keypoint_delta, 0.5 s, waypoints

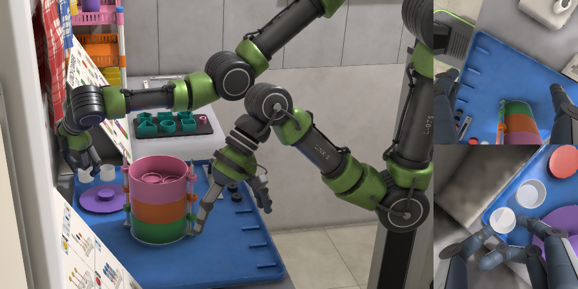R -330 724 1272, 6 98 19, 86 5 -50, 9, tips 0 -26 145, 12 22 147, -12 -22 98. L 42 626 929, 0 100 0, -84 0 -54, 126, tips 0 79 143, 12 -78 144, -12 -79 144. Base. Camera 761, 1 45 89, 100 -2 0

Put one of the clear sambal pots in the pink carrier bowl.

R509464499496502492481502501t500503499i500496499m500500500 L500500500t500500500i500499500m500500500
